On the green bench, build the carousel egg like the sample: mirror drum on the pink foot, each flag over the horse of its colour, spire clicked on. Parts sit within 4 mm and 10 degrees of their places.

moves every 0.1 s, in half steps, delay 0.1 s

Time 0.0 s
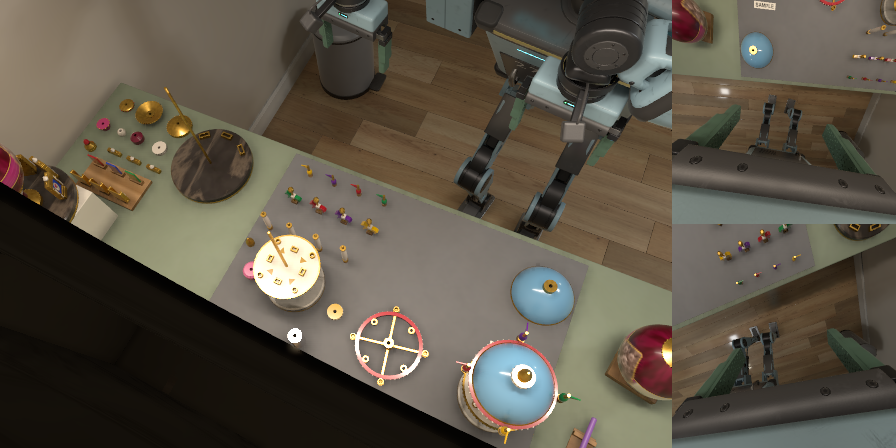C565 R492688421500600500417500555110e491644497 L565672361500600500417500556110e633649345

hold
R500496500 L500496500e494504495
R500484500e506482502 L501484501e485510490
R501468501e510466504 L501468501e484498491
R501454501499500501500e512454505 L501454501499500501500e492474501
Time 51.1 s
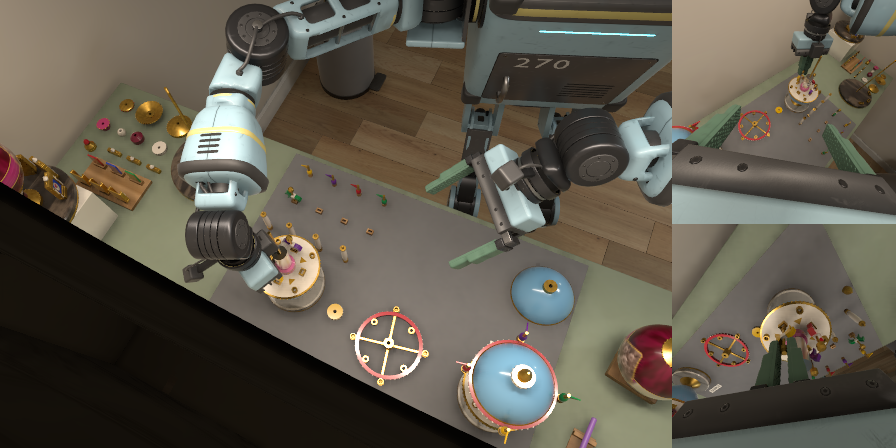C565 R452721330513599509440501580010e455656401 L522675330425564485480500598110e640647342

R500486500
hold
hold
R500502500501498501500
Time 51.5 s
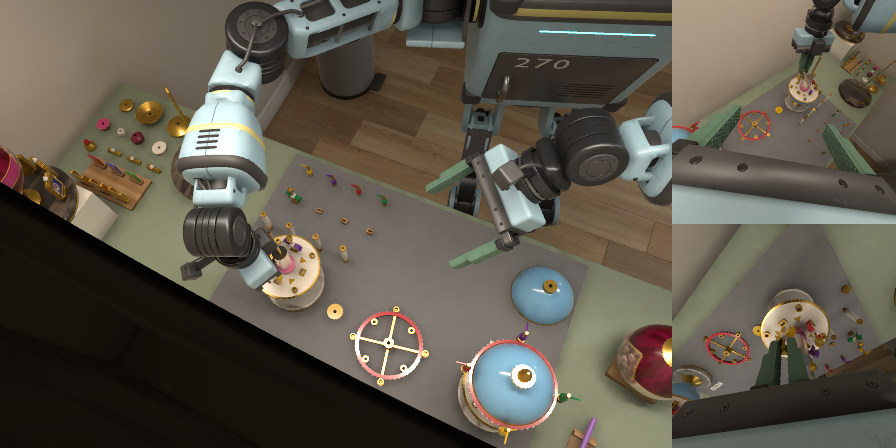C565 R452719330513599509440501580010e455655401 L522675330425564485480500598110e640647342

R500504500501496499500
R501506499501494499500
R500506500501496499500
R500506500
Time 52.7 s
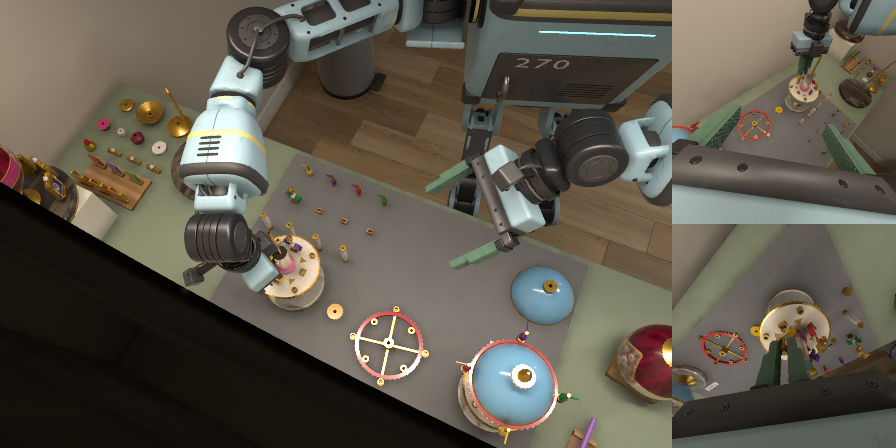C565 R452721330514599510438500578010e455657400 L522675330425564485480500598110e640647342

hold
hold
R500492500
R500486500
R500488500
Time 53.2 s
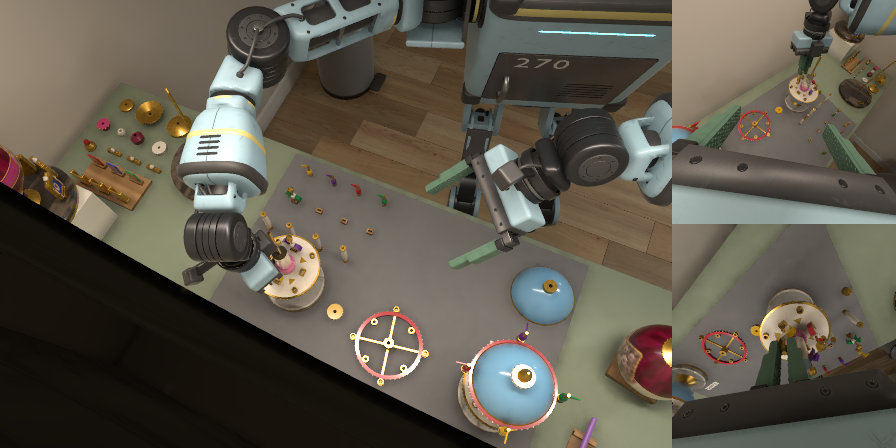C565 R452720330514599510438500578010e455656400 L522675330425564485480500598110e640647342

hold
L500500500
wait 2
R500502500499498499500
R500506500497496497500
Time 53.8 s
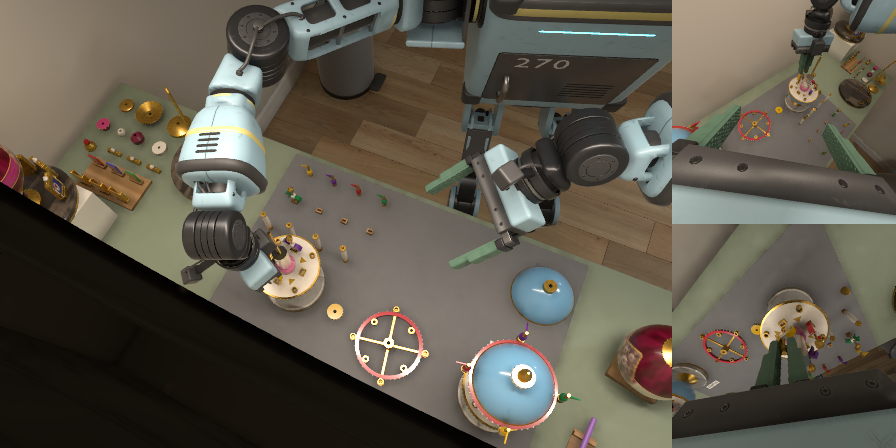C565 R452719330514599510438500578010e455656400 L522675330425564485480500598110e640647342

R500510500
R500512500
R500512500
R500510500
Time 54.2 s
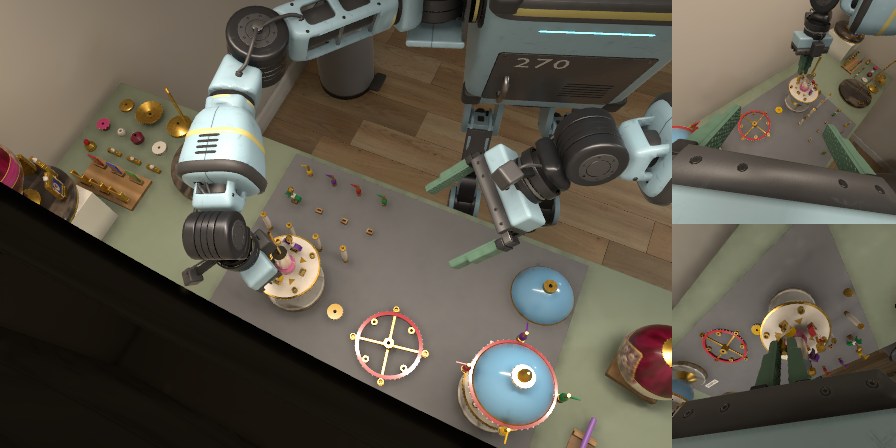C565 R452721330515599509436502577010e455657401 L522675330425564485480500598110e640647342

R500514500
R500500500
hold
hold
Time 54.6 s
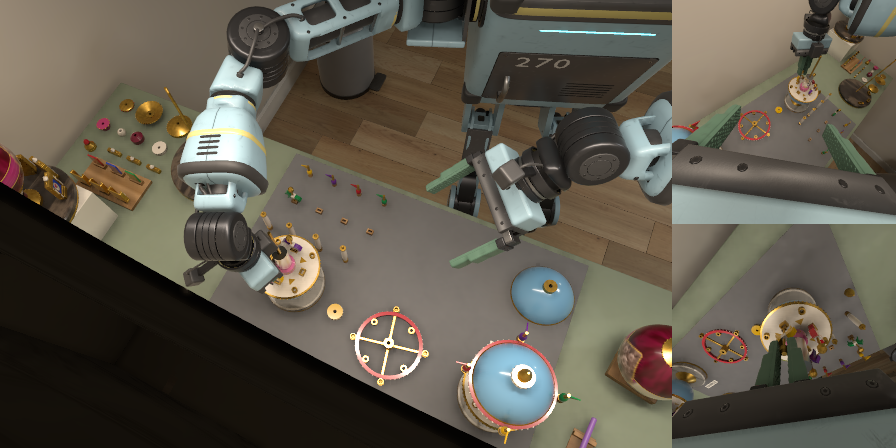C565 R452721330515599509436502577011e455657400 L522675330425564485480500598110e640647342

hold
hold
hold
R499492499
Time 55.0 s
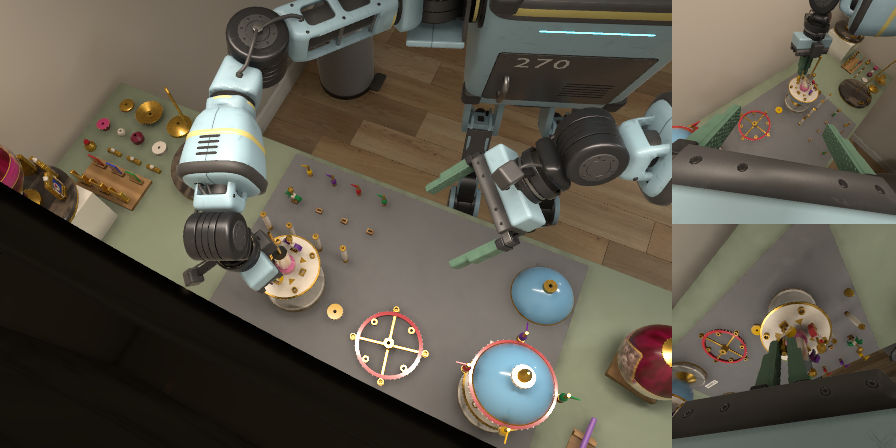C565 R452721330515599509436502577010e455657401 L522675330425564485480500598110e640647342

R499486499
R500488500
hold
L500500500
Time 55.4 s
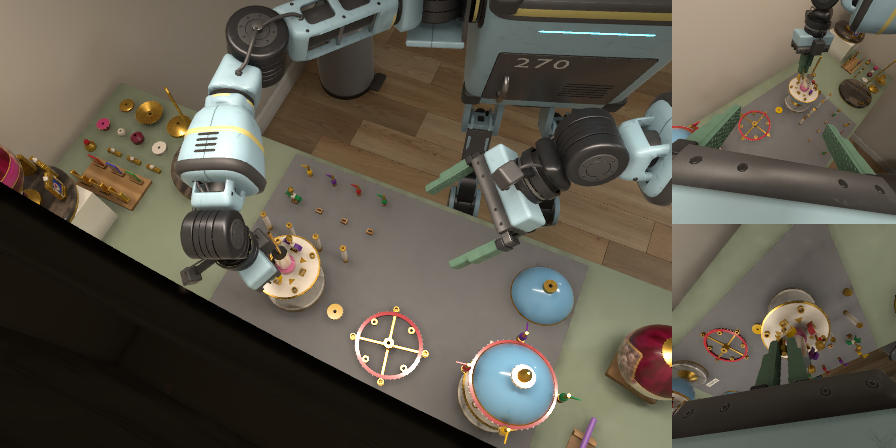C565 R452719330515599509436502577010e455656401 L522675330425564485480500598110e640647342

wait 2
R500502500500498497500
R500506500500498494500
R500508500
R500508500
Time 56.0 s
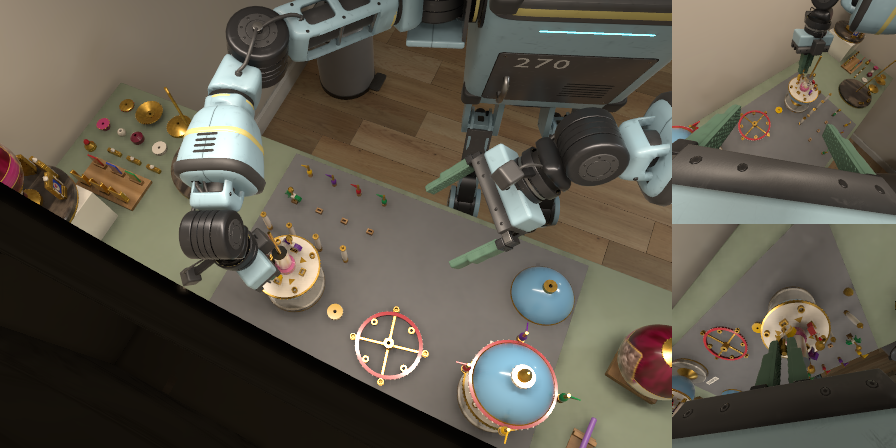C565 R452720330517598509436504577010e455657401 L522675330425564485480500598110e640647342

R500508500
R500508500
R500508500
R500510500
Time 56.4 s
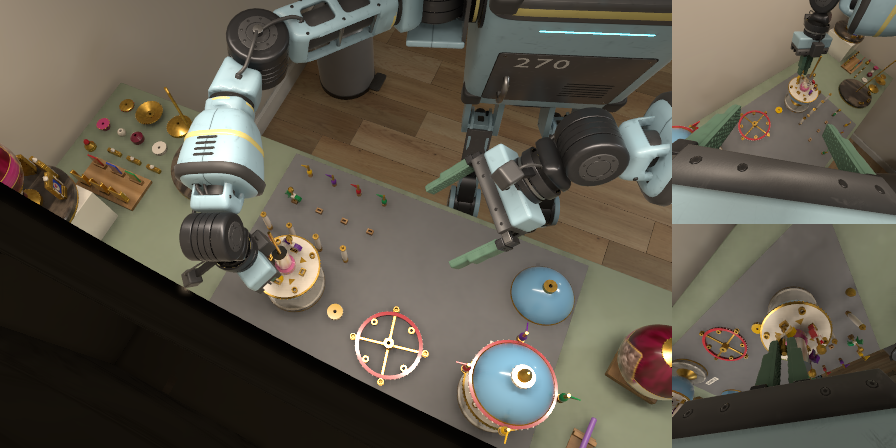C565 R452721330517598509436504576010e455658400 L522675330425564485480500598110e640647342

R500500500
hold
hold
hold
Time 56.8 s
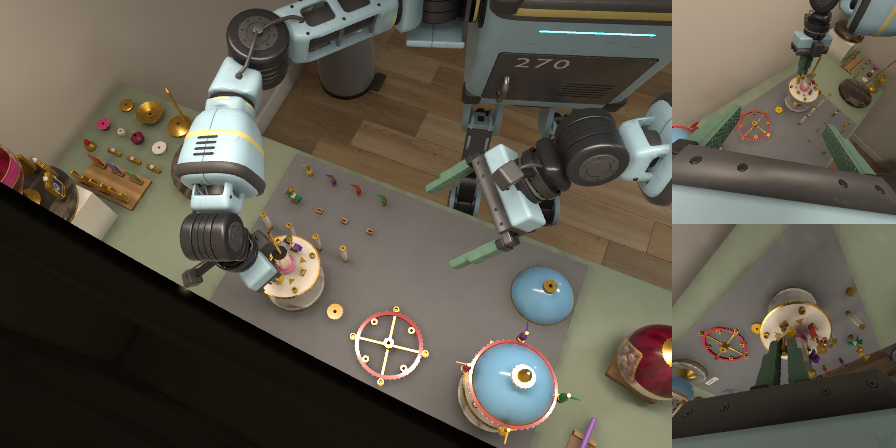C565 R452721330517598509436504576010e455658400 L522675330425564485480500598110e640647342

hold
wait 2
R499492501
R499486501
hold
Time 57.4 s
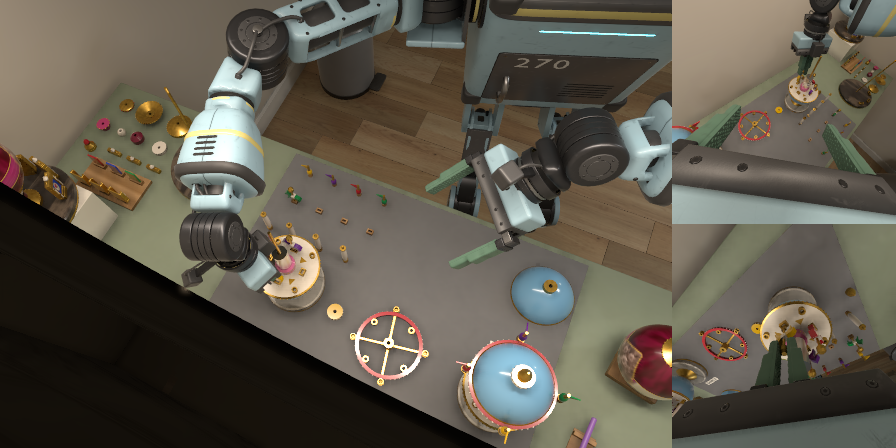C565 R452721330517598509436504576010e455658401 L522675330425564485480500598110e640647342

R500496500
hold
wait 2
R500504500501498501500
R501506499
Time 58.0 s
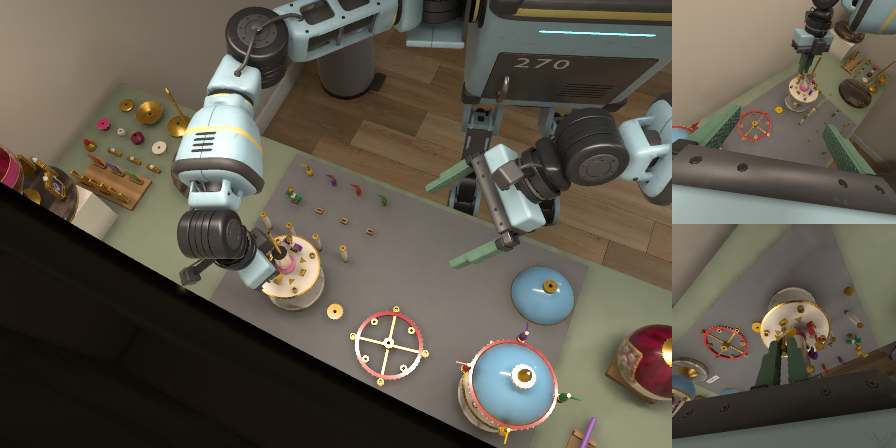C565 R452719330517598509436504576010e455657401 L522675330425564485480500598110e640647342

R501510499499498501500
R500510500
R499512501500500500500
R500512500
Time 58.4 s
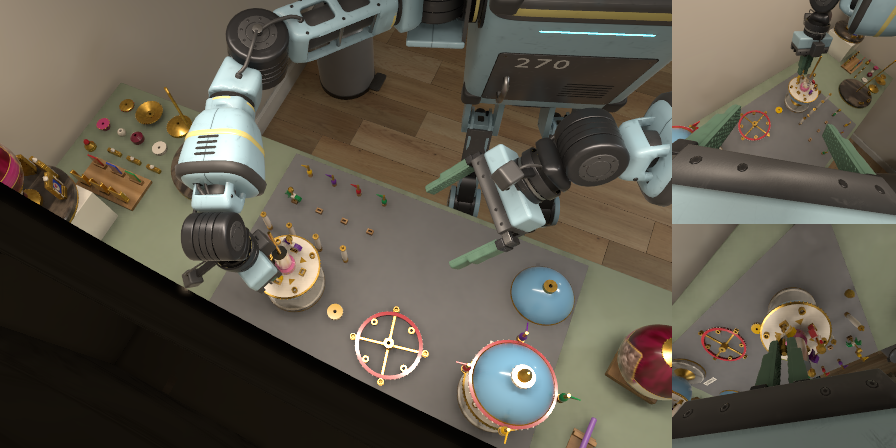C565 R452721330516598509435503576010e455658401 L522675330425564485480500598110e640647342

R500514500
R500500500
hold
hold
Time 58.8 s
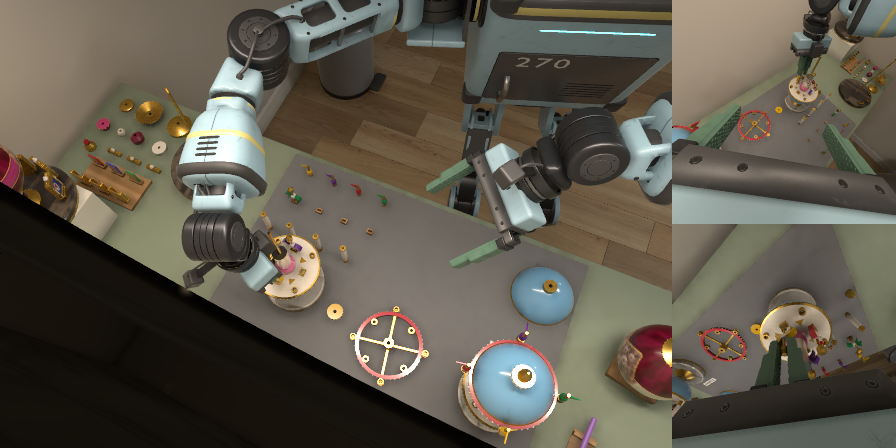C565 R452722330516598510435503576011e455658400 L522675330425564485480500598110e640647342

hold
hold
hold
R500492500
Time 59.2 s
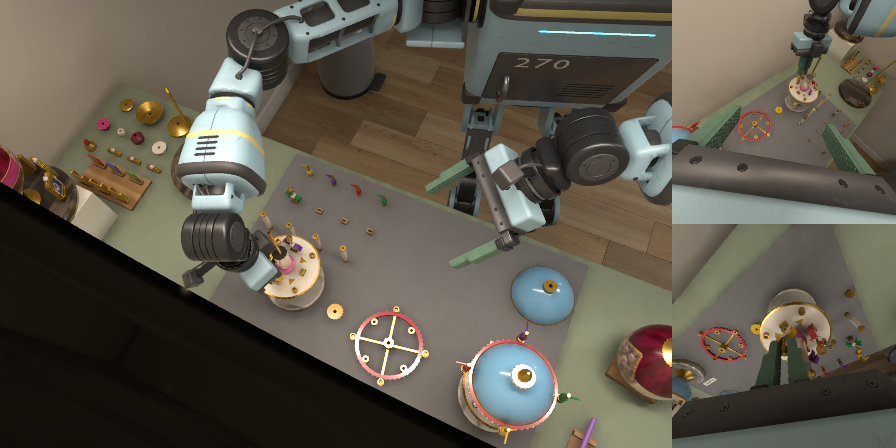C565 R452721330516598509435503576010e455658400 L522675330425564485480500598110e640647342

R500486500
R500488500
hold
hold
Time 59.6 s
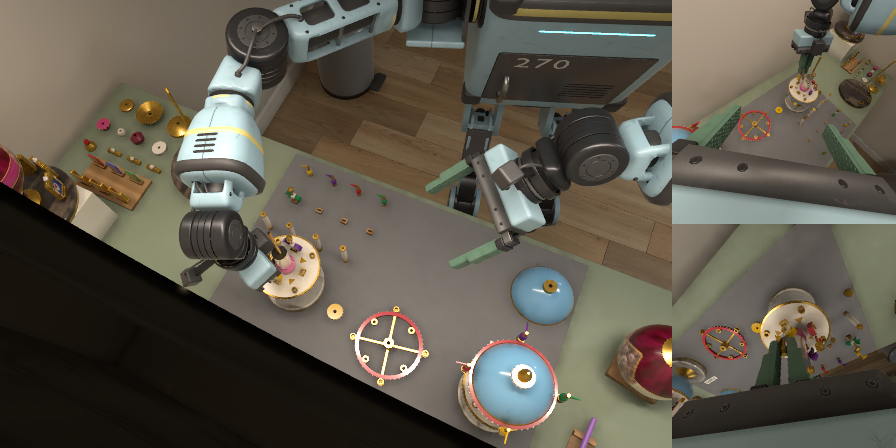C565 R452719330516598509435503576010e455657401 L522675330425564485480500598110e640647342

hold
hold
R501504501501500499500
R501508501
R500510500
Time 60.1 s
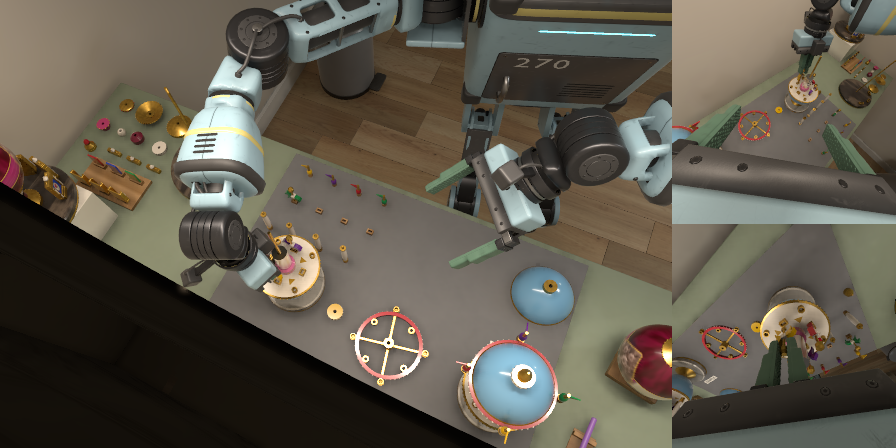C565 R452720330516598510435503576010e455658400 L522675330425564485480500598110e640647342

R499508499
R500508500
R501508499
R500508500
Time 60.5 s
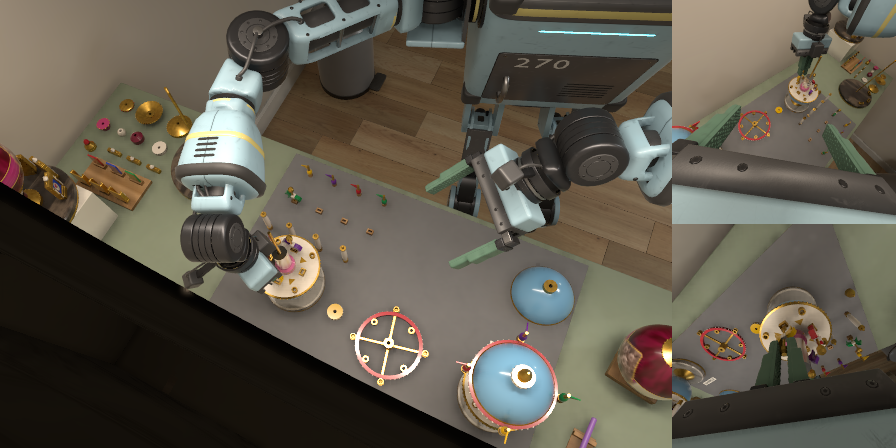C565 R452722330517598510435503576010e455658400 L522675330425564485480500598110e640647342

R500512500
R500500500
hold
hold
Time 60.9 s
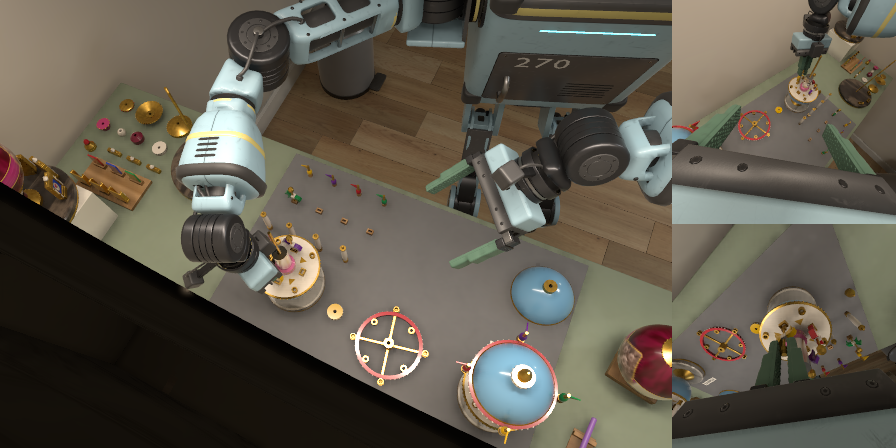C565 R452722330516598510435503576010e455659400 L522675330425564485480500598110e640647342

hold
hold
hold
R500492500
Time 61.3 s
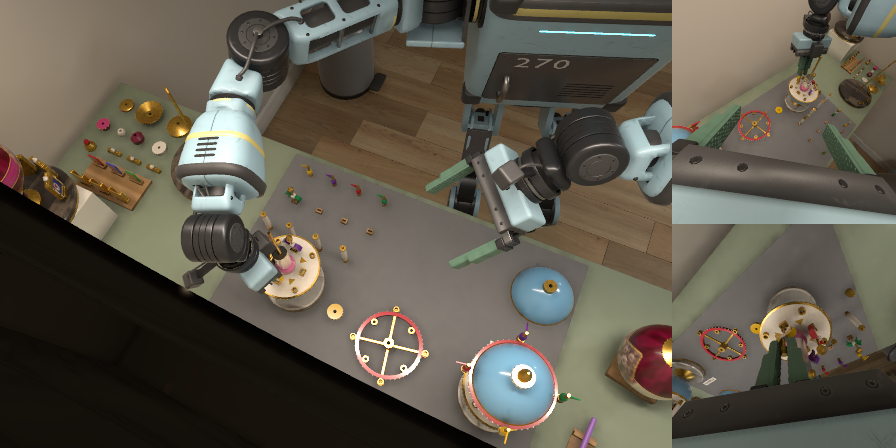C565 R452722330516598510435503576010e455659400 L522675330425564485480500598110e640647342

R500486500
R500488500
hold
L500500500
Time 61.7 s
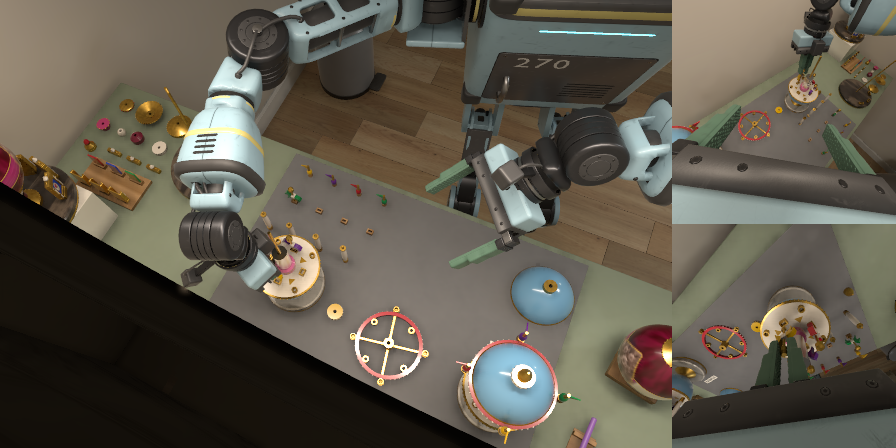C565 R452720330516598510435503576010e455658400 L522675330425564485480500598110e640647342

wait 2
R500502500500496503500
R499506499499492504500
R500508497499494504500
R500510500
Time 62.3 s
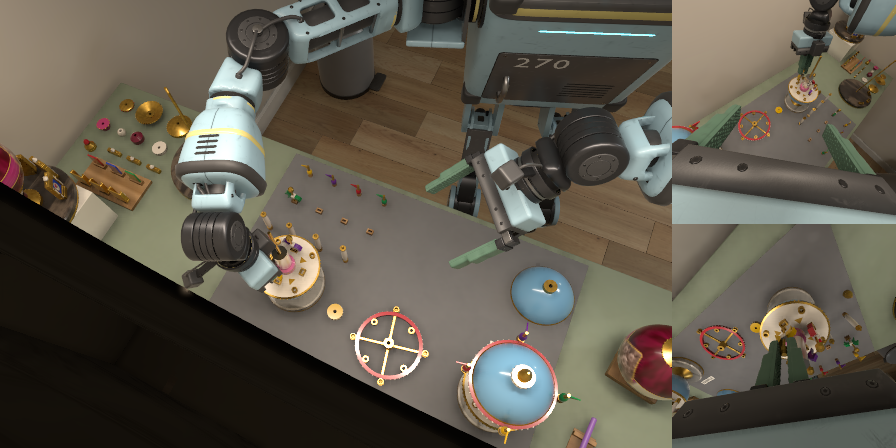C565 R452720330515598510432502574010e455658400 L522675330425564485480500598110e640647342

R501508501
R500508500
R500508500
R500508500
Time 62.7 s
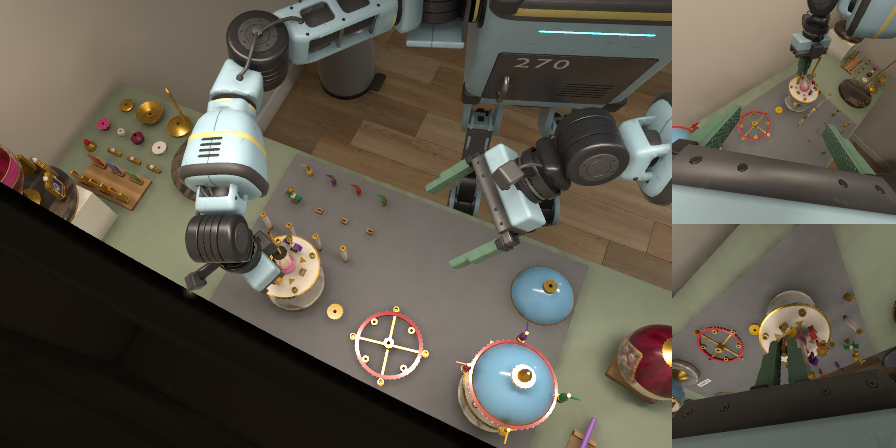C565 R452722330514599510432502573010e455659400 L522675330425564485480500598110e640647342

R500508500
R500508500
hold
hold
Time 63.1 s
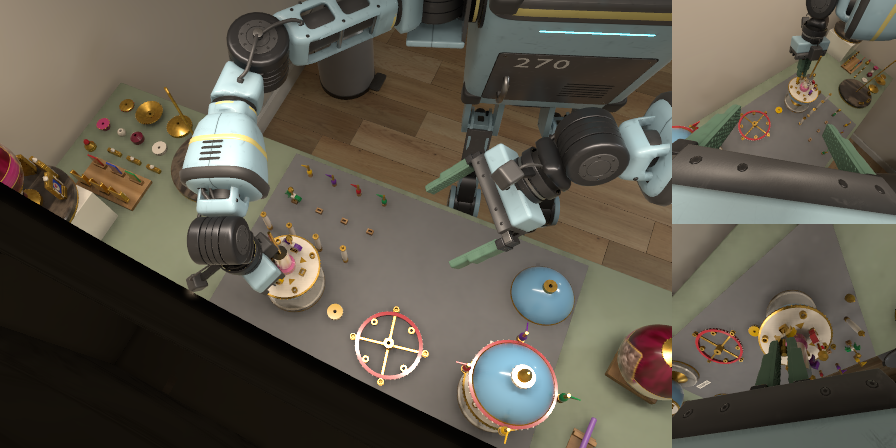C565 R452724330514599510432502573010e455659400 L522675330425564485480500598110e640647342

R500502500500500500504
hold
hold
hold
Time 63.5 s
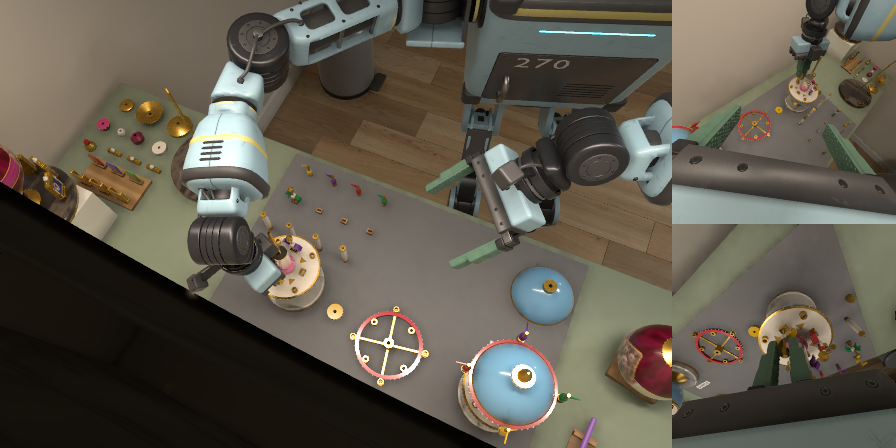C565 R452724329514599510432502573014e455659400 L522675330425564485480500598110e640647342

hold
R500500500
hold
hold
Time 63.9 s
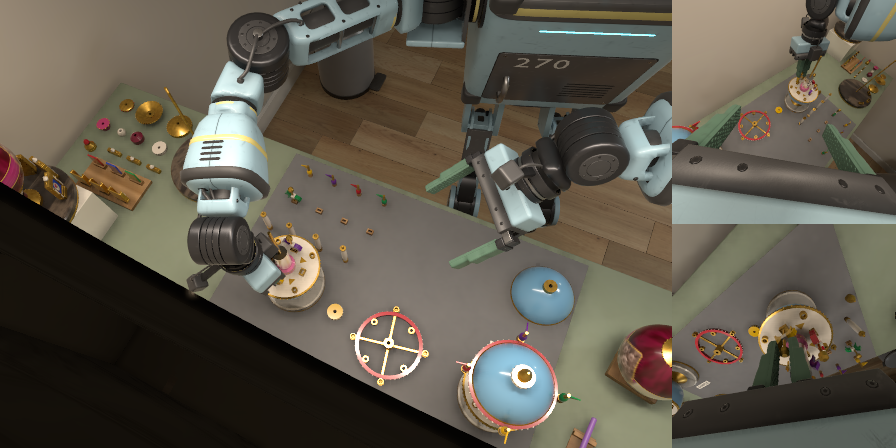C565 R452724330514599510432502573014e455659400 L522675330425564485480500598110e640647342

hold
hold
hold
hold
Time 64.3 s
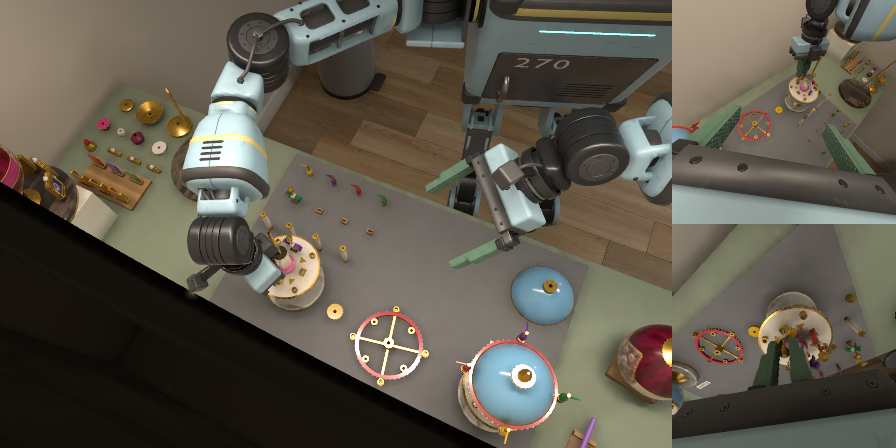C565 R452724330514599510432502573014e455659400 L522675330425564485480500598110e640647342

hold
hold
hold
R500500500500500500514
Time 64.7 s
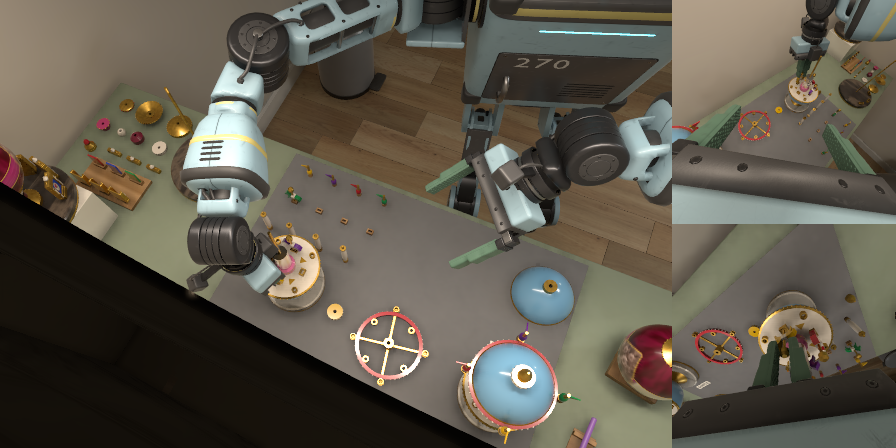C565 R452724330514599510432502573014e455659400 L522675330425564485480500598110e640647342

hold
hold
hold
R500492500
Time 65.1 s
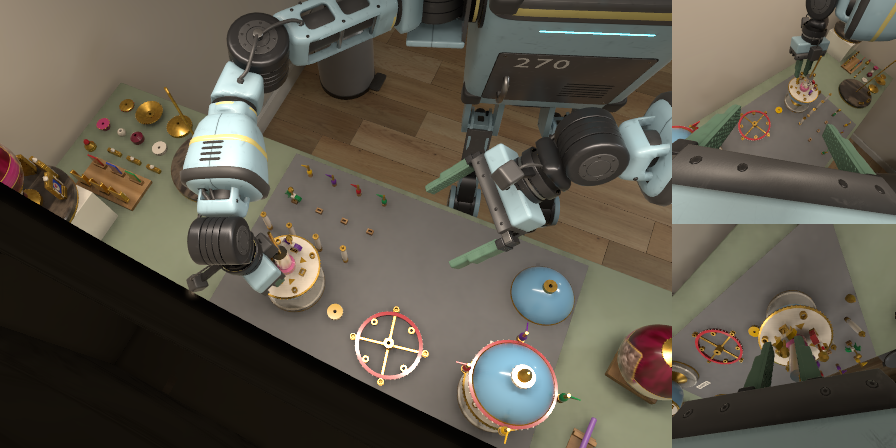C565 R452724330514599510432502573028e455659400 L522675330425564485480500598110e640647342

R497472500501500501500
R496444499502500504500
R497418497
R497398500496498504500e503456508
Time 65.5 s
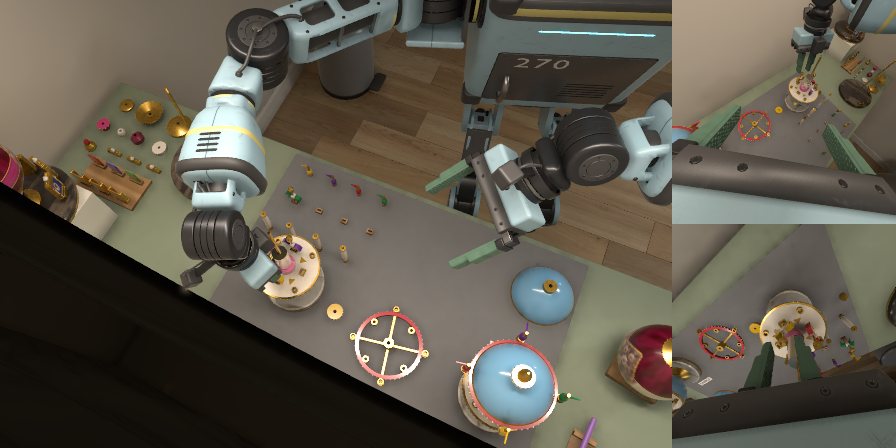C565 R451713329512599511432500573028e455656400 L522675330425564485480500598110e640647342

R498386511492496509500e497448527
R499392537489496512500
R503422572489498512500
R506456602489498512500
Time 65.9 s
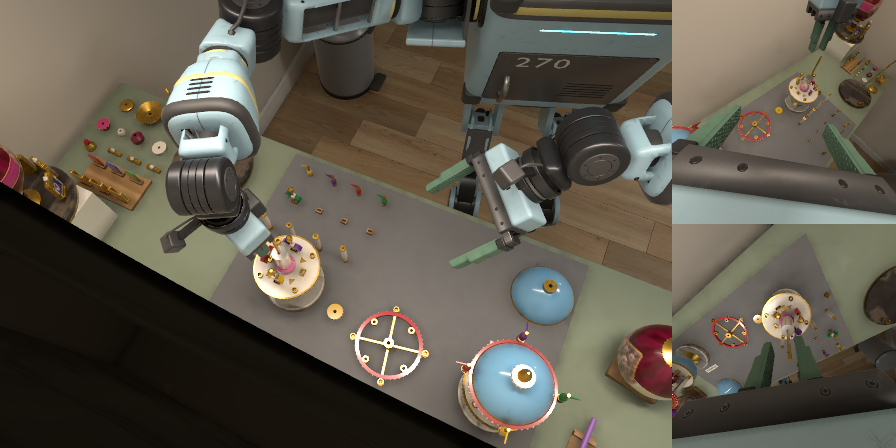C565 R451691337504600503430500572028e452648412 L522675330424564485480500598110e640647342

R507476619489496512500
R509490626489496512500
R511510627488496511500
R509530623488496511500
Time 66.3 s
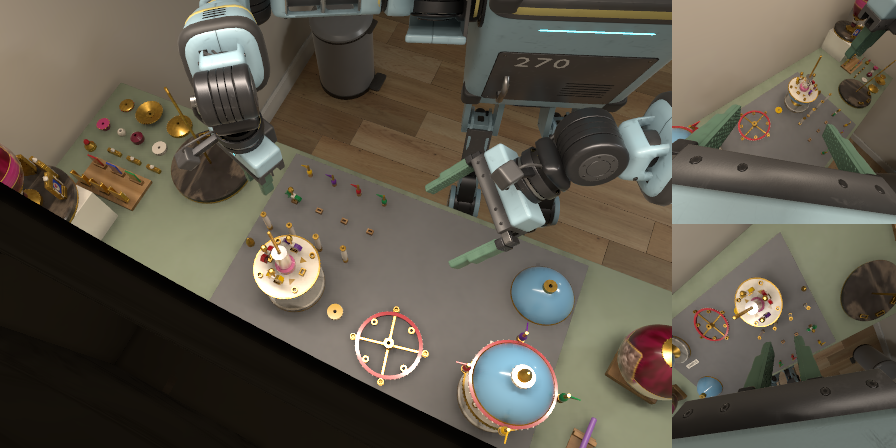C565 R453688360495600495428500570028e446656432 L522675330425564485480500598110e640647342

R507560610489496512500
R506584593489498512500
R504608568489498512500
R503622542489496512500
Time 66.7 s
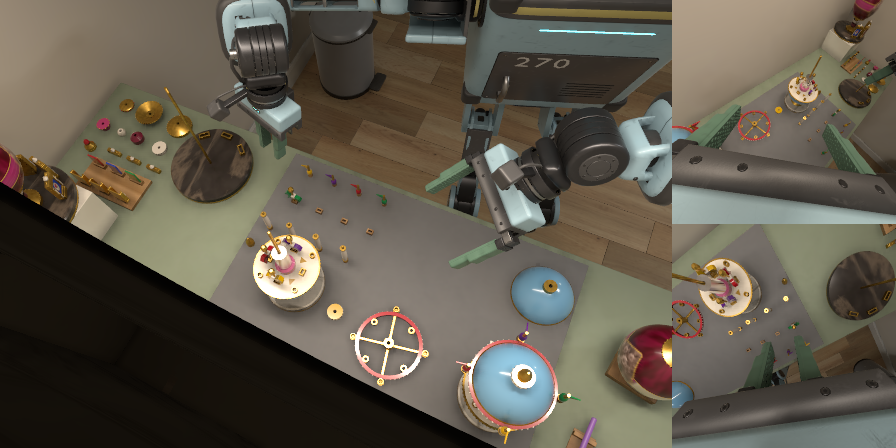C565 R454705383485598484427500568028e449680463 L522675330425564485480500598110e640647342

R498626520488496511500
R498624506488498511500e529526555
R499610501491498508500e521516534
R500592500495498506500e511508518
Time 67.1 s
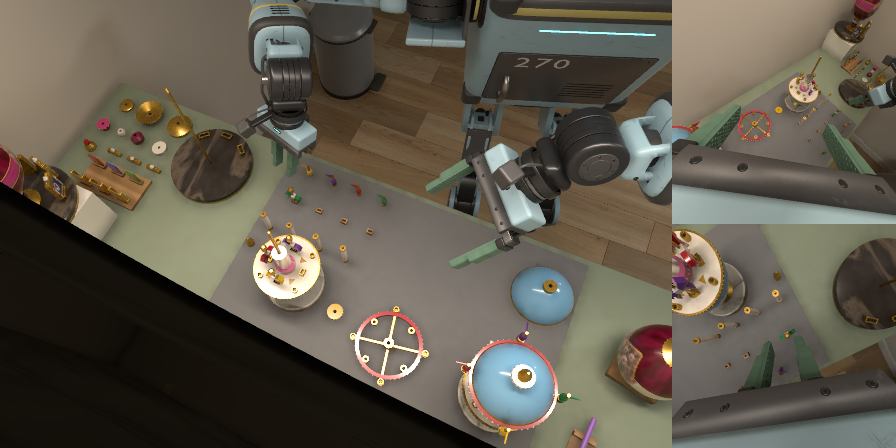C565 R454729386479595476425500566028e454685474 L522675330425564485480500598110e640647342

R499570499e503502505
R500550500e500502503
R500526500
hold
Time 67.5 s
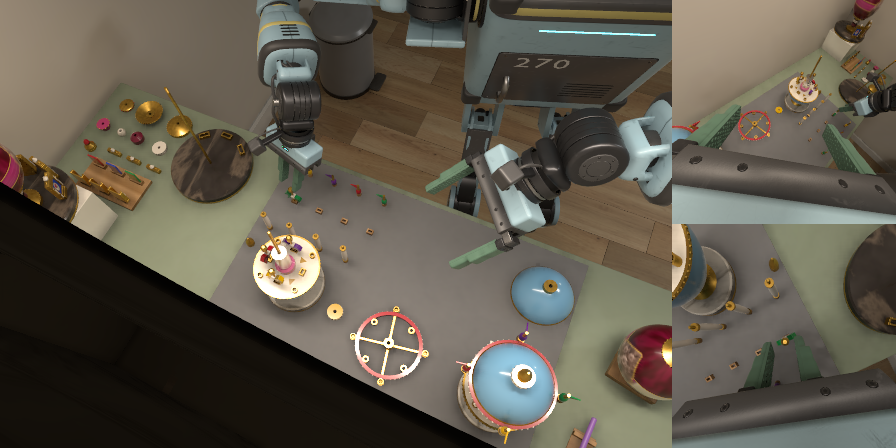C565 R454742386477594475425500566028e455686476 L522675330425564485480500598110e640647342

hold
hold
R497514497e495490493
R494530495e490478491
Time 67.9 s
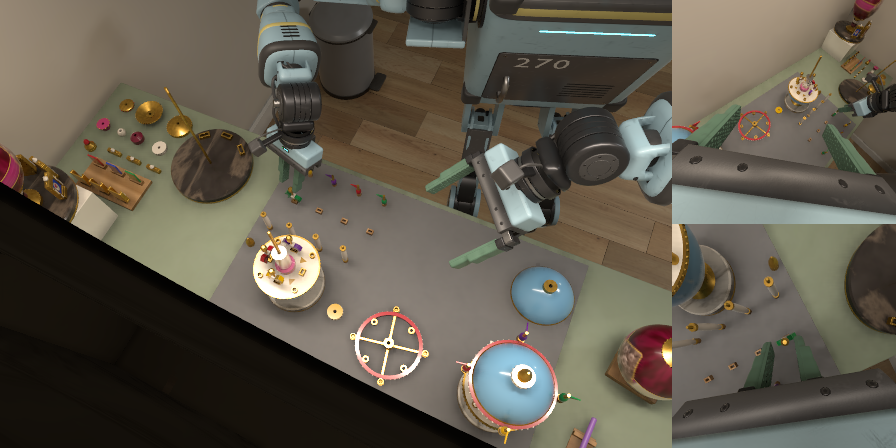C565 R454743386477594474425500566028e455686476 L522675330425564485480500598110e640647342

R494534498e490476494
R497528500e493484496
R500514500e497494497
Re499498499
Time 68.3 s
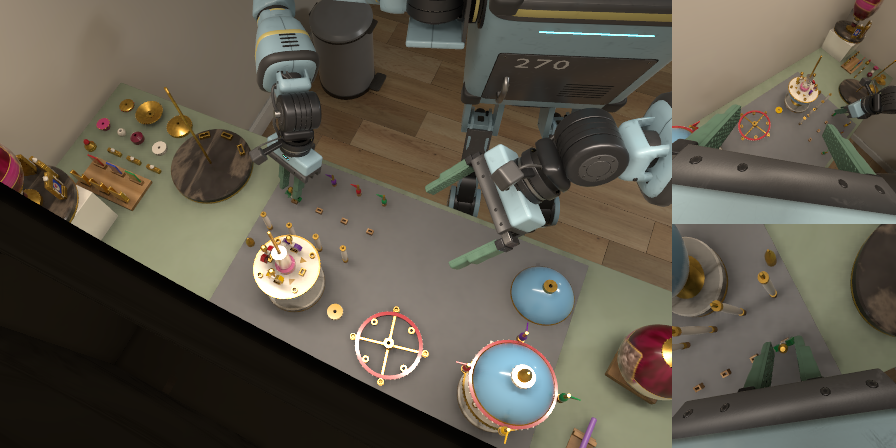C565 R453750385478594475425500566028e454682474 L522675330425564485480500598110e640647342

hold
R500502500500500500500
R500500500500500500480
hold
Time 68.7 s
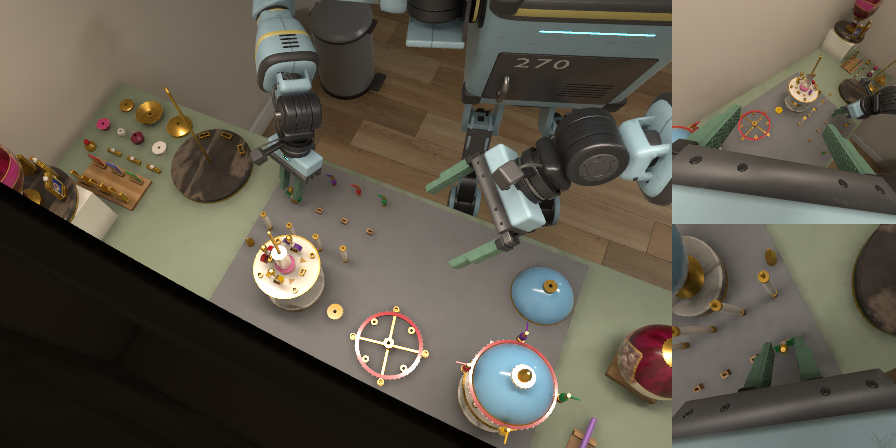C565 R453750385478594474425500566028e453681474 L522675330425564485480500598110e640647342

hold
hold
R500498500
R500480500
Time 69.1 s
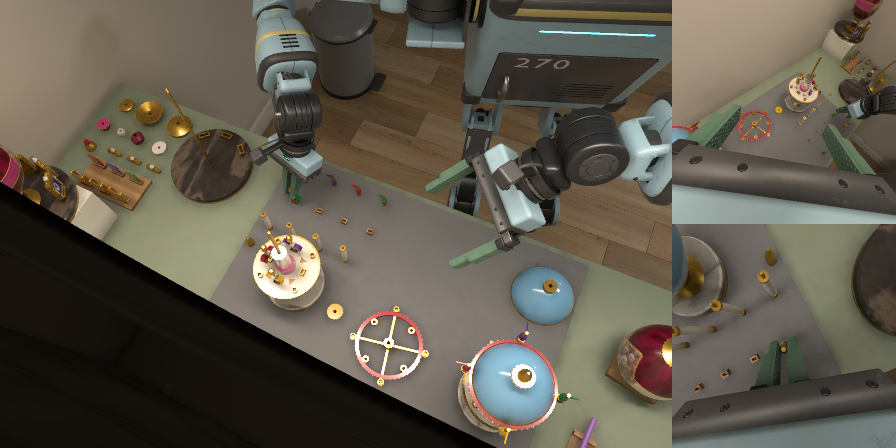C565 R453749385478594474425500566011e453681474 L522675330425564485480500598110e640647342

R500456500500500500497
R500430500499506499500
R499412501500516500500e500502503
R499394501500534500500e492500482
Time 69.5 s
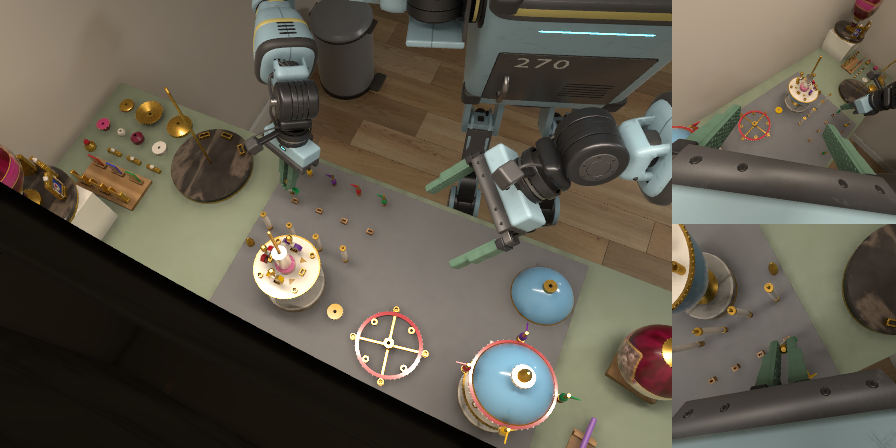C565 R453738385477594475427501568010e454681476 L522675330425564485480500598110e640647342

R499380501500552500500e482496460
R502376494500560500500e471480437
R506380481500562500500e465458410
R515398452503564500500
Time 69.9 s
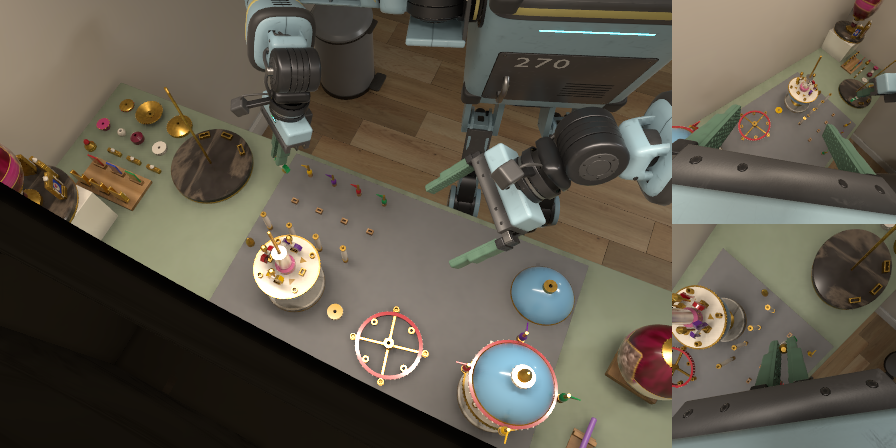C565 R453713385469594485457501590010e451680468 L522675330425564485480500598110e640647342

R526418422500564500500
R536450399500564500500
R541478390501562501500
R540498386501562501500
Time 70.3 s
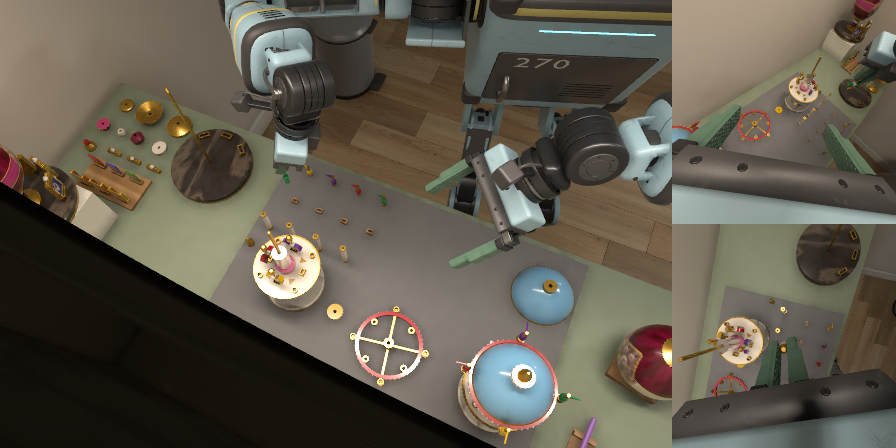C565 R459698368466594501504500600010e445664440 L522675330425564485480500598110e640647342

R534512386500562500500e534448365
R520532392497562500500
R507548402499558501500
R493564427500542500500
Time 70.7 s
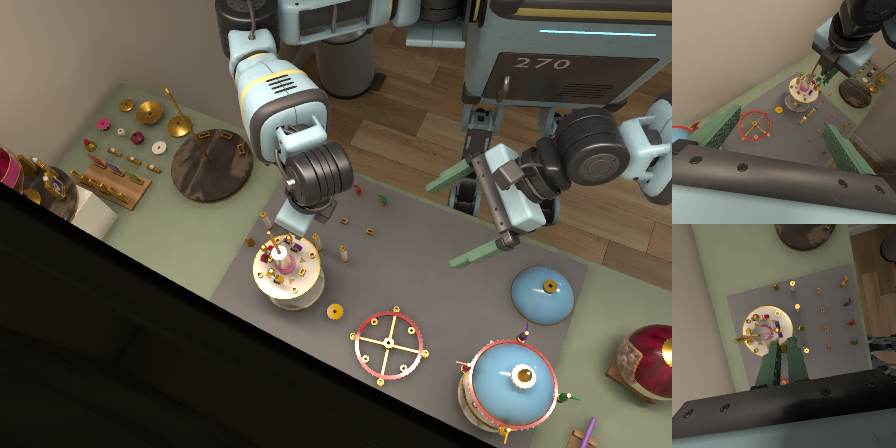C565 R466702344470594517548499588010e452653410 L522675330425564485480500598110e640647342

R484568451497526500500
R483560474497514500500
R489546488
R496524496
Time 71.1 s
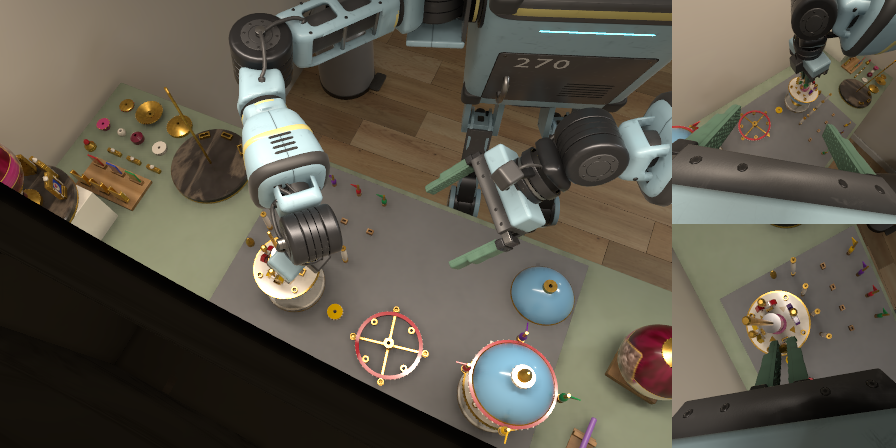C565 R463716334474594522563499577010e457657397 L522675330425564485480500598110e640647342

hold
R500500500
hold
R500500500500502500500
R500502500501506501500
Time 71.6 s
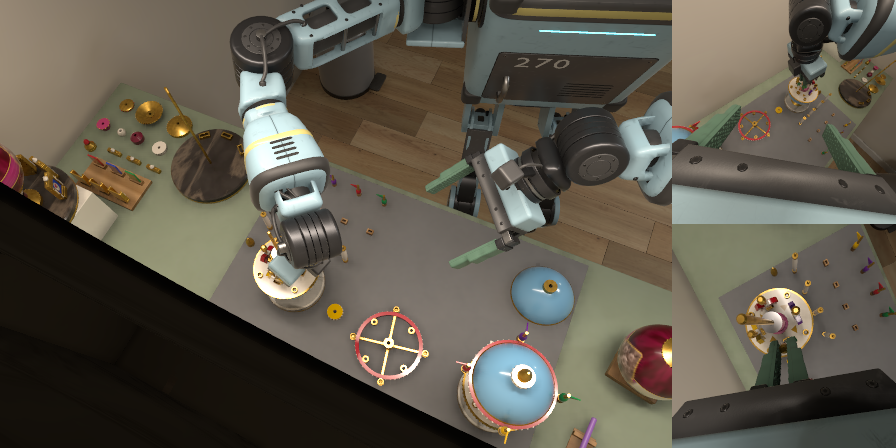C565 R463718334474594522563500578010e457658397 L522675330425564485480500598110e640647342

R500506500500510503500
R500508500501508501500
R500510500
R500510500
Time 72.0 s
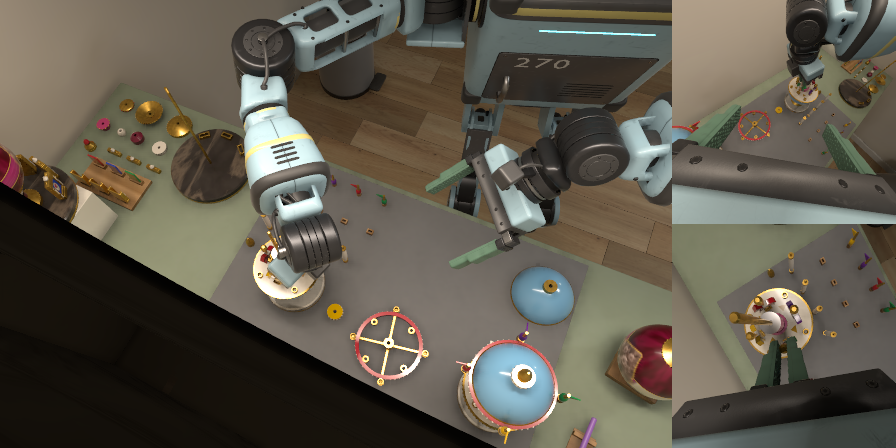C565 R463719334474594524567500574010e458659396 L522675330425564485480500598110e640647342

R500510500
R500510500
R500510500
R500510500
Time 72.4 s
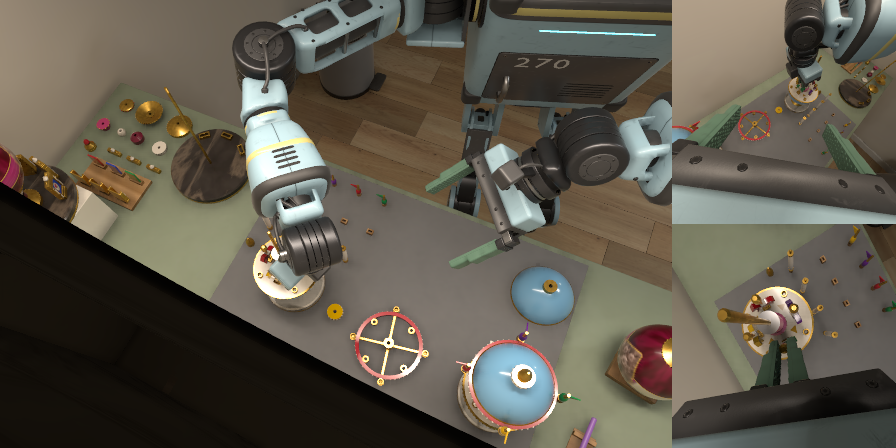C565 R463721334474594524567500574010e458660395 L522675330425564485480500598110e640647342

R500510500
hold
hold
hold
R500500500500500500504
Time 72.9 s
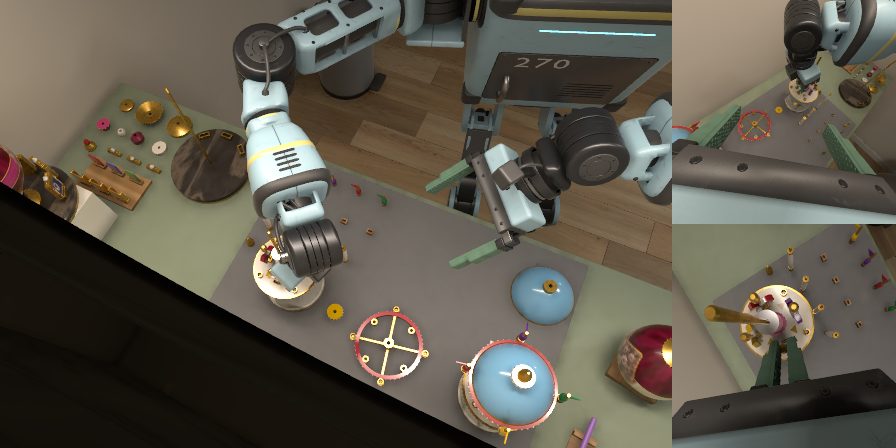C565 R463723334474594524567500574010e458660395 L522675330425564485480500598110e640647342

hold
hold
hold
hold
